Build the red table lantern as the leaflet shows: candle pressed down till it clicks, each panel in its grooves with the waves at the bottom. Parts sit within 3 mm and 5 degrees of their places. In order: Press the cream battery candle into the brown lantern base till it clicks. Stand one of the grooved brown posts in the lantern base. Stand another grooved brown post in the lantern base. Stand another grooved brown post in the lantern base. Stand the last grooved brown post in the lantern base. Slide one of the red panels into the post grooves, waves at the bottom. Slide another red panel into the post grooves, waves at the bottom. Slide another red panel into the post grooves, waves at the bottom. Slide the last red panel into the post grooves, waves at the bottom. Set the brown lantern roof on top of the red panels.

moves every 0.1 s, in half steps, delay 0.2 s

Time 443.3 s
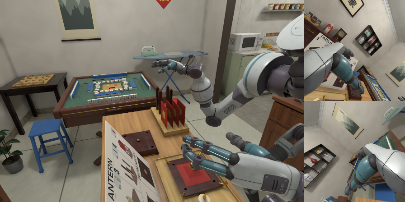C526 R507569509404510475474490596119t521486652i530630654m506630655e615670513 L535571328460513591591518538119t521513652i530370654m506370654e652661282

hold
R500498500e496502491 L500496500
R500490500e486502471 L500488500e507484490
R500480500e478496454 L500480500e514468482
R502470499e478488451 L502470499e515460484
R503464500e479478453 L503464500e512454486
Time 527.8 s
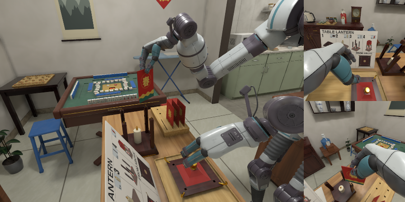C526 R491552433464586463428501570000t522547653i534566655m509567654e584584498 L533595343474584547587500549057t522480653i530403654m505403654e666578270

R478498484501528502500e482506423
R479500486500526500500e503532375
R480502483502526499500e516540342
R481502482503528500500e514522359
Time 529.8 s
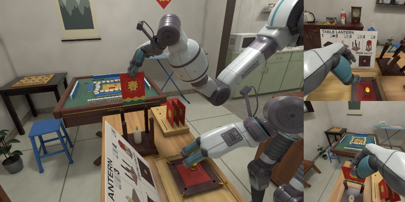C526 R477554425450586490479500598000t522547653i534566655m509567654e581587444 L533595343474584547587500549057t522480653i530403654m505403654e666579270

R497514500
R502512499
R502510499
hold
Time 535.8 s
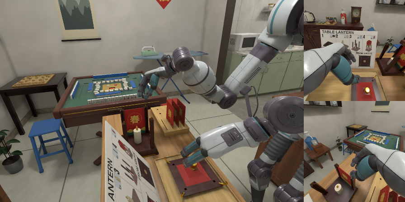C526 R490584432459586469438499579014t521541653i533576655m509575655e608608474 L533595343474584547587500549057t522480653i530403654m505403654e666578270

R535504524497464500500e537502570
R535506524499464498500
R532506523499462498500
R534512522497462500500e532486586
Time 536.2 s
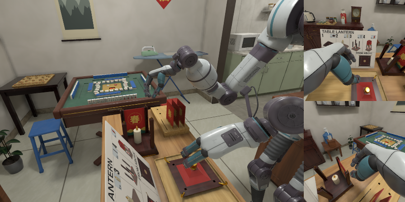C526 R499585436469586459419499558014t521541653i533576655m509575655e616610489 L533596343474584547587500549057t522480653i530403654m505403654e666579270

R533510520497462500500e530480590
R532510523497462500500e531480577
R531512522497462500500e532480566
R533516520499464498500
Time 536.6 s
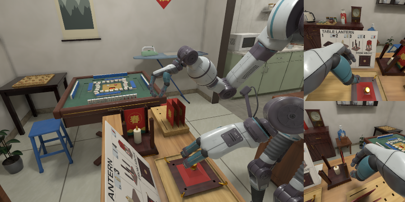C526 R507587440482586452406499533014t521541653i533576655m509575655e622607506 L533595343474584547587500549057t522480653i530403654m505403654e666579270

R532516519499464498500
R532520519499462498500
R530520520499462498500
R528520521499464498500
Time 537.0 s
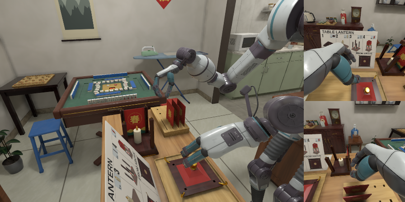C526 R515590444497586449400500506014t521541653i533576655m509575655e629602520 L533595343474584547587500549057t522480653i530403654m505403654e666578270

R522518516499472498500
R516514511499480498500
R509508506499488498500
R505504504499494498500
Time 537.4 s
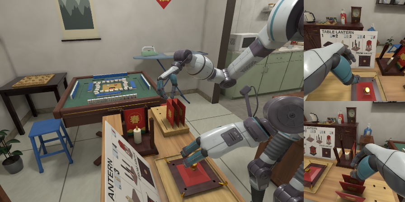C526 R522593448510586450402500480014t521541653i533576655m509575655e632597529 L533595343474584547587500549057t522480653i530403654m505403654e666578270

hold
hold
hold
R503500500
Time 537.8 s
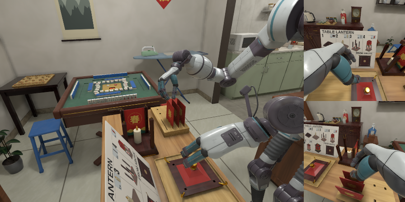C526 R523594449514586450403500474014t521541653i533576655m509575655e633596531 L533595343474584547587500549057t522480653i530403654m505403654e666578270

R507500502500498500500
R506508501
R503518498
R502530496
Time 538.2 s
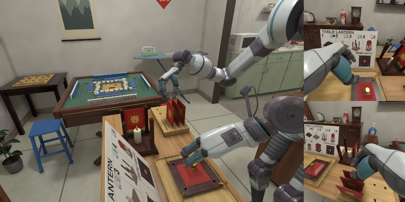C526 R524595449514586450404500473014t521541653i533576655m509575655e634596531 L533595343474584547587500549057t522480653i530403654m505403654e666578270

R500538497
R500538497
R502532496t500502500i500497500m500498500
R500522497t500505500i500494500m500494500
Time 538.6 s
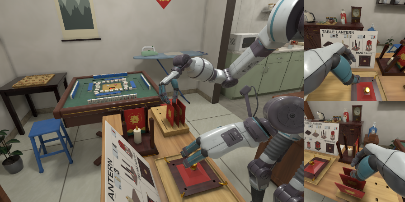C526 R525602448514586450404501473014t521541653i533576655m509575655e636598530 L533595343474584547587500549057t522480653i530403654m505403654e666578270

R500514500t500504500i500493500
R500508500t499504500i500493499m500494499
Rt500504500i500498499m500500499
Rt500504500
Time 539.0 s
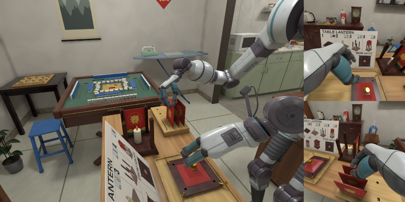C526 R524606448514586450404500473005t522546653i534571656m510571655e638599529 L533595343474584547587500549057t522480653i530403654m505403654e666578270

Rt500504500
Rt500501499i500496499m499497499
Rt500504498i499494499m499494499
Rt501507497i499492498m499493498
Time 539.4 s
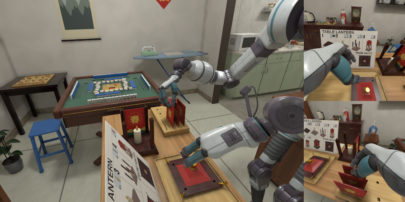C526 R525606448514586450404500473001t521550653i534571655m509571654e638599529 L533595343474584547587500549057t522480653i530403654m505403654e666578270

hold
R503496500i499494498
R503480500m500496498
R503462500
R500446500
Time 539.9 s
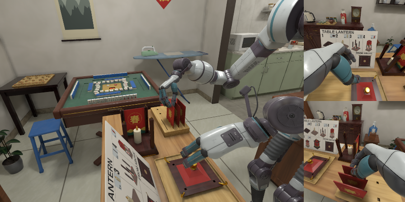C526 R525606448514586450404501473000t521549653i534568655m509569655e638599529 L533595343474584547587500549057t522480653i530403654m505403654e666578270

R500440500e475490504
R498424501
R500408500500500500500
R500396500
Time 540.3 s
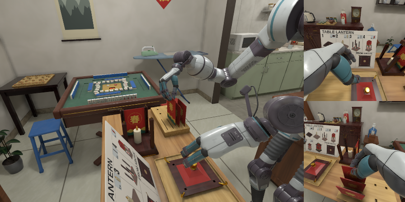C526 R525594448514586450404500474000t521549653i534568655m509569654e634597531 L533595343474584547587500549057t522480653i530403654m505403654e666578270

R500394500
R500392500
R500398500e439464506
R500416500
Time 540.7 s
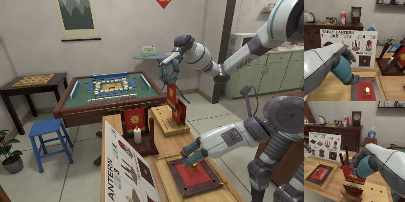C526 R525571448513586450403500474000t521549653i534568655m509569654e623590534 L533595343474584547587500549057t522480653i530403654m505403654e666578270

R500438500
R500462500
R500484500
hold
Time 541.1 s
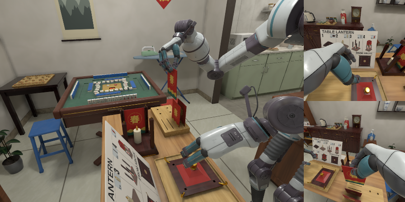C526 R525554448513586451404500474000t521549653i534568655m509569654e612583535 L533595343474584547587500549057t522480653i530403654m505403654e666579270

hold
hold
R476500485
R452500469498502501500
R432500453
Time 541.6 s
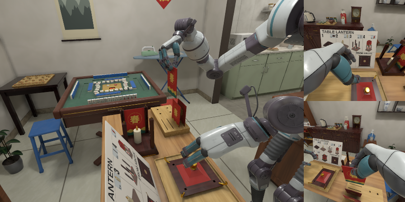C526 R525553448514586450404500474000t521549653i534568655m509569654e611582535 L533595343474584547587500549057t522480653i530403654m505403654e666579270

R422500446500504500500
R417498443e433492438
R417498443500504503500e436494435
R419496443e440492437
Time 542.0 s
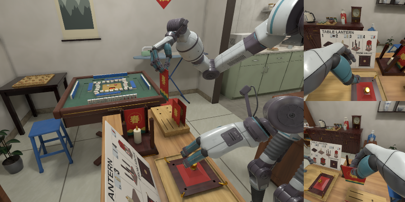C526 R511553439513586450403500475000t521549653i534568655m509569654e599580527 L533595343474584547587500549057t522480653i530403654m505403654e666579270

R418500444500504503500
R417496443500506503500
R417498443500506503500
R417498443
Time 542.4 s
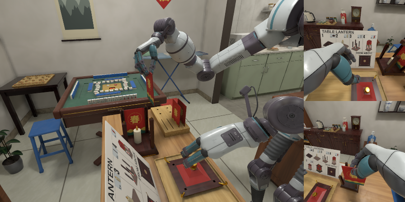C526 R493553427512585450403500476000t521549653i534568655m509569654e585577513 L533595343474584547587500549057t522480653i530403654m505403654e665579270

R418498444500504503500
R425500447
R435500454500504503500
R454504469
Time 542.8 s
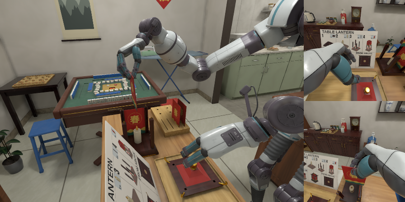C526 R475553414511585449402500479000t521549653i534568655m509569654e573572499 L533595343474584547587500549057t522480653i530403654m505403654e665579270

R475508484
R489510496500504503500
R496504498
R499502498
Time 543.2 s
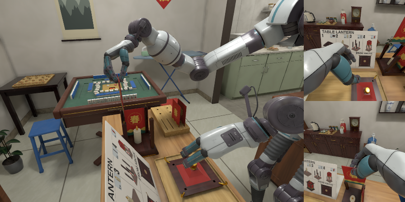C526 R464554407510585449402500480000t521549653i534568655m509569654e568568490 L533595343474584547587500549057t522480653i530403654m505403654e666579270

R499502498
R499504498
hold
hold
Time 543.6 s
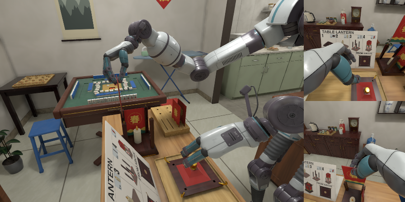C526 R463555407508585449402498481000t521549653i534568655m509569654e568569490 L533595343474584547587500549057t522480653i530403654m505403654e666579270

hold
R503504500
R506510501
R504514499500502500500
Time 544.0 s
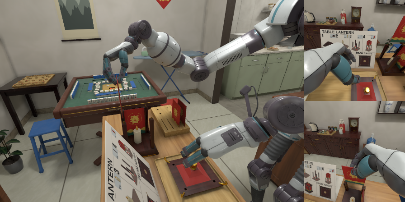C526 R463555406508585449402498481000t521549653i534568655m509569654e568569490 L533595343474584547587500549057t522480653i530403654m505403654e666579270

R503514500
R500512500
R498508501
R500504500
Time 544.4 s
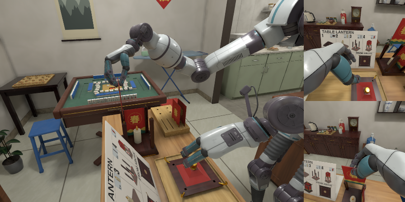C526 R464558406508585449402498482000t521549653i534568655m509569654e570571491 L533595343474584547587500549057t522480653i530403654m505403654e666579270

R500504500
hold
hold
hold
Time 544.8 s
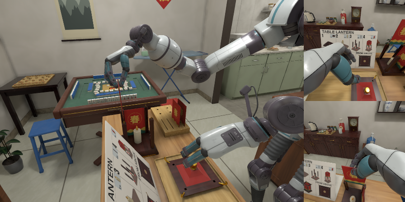C526 R464559406508585449402498482000t521549653i534568655m509569654e570571491 L533595343474584547587500549057t522480653i530403654m505403654e666579270

hold
R500504500
R500506500
R500508500
R500508500
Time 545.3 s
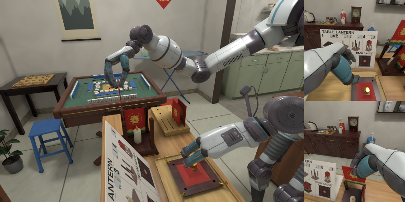C526 R464560406508585449402498482000t521549653i534568655m509569654e570572491 L533595343474584547587500549057t522480653i530403654m505403654e666579270

R500508500
hold
R502502499
hold
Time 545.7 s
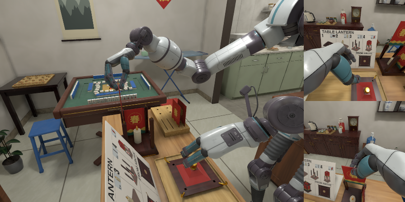C526 R464561406508585449402498482000t521549653i534568655m509569654e571572491 L533595343474584547587500549057t522480653i530403654m505403654e666579270

Rt502507498i498494498
hold
hold
R500520500
R501542502
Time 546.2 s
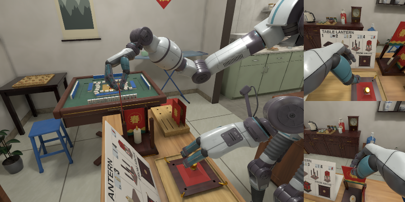C526 R464562406508585449402498482000t521549653i533567655m509569654e571573491 L533595343474584547587500549057t522480653i530403654m505403654e666579270

R503564500500500503500
R503572500
R503584500
R500588500
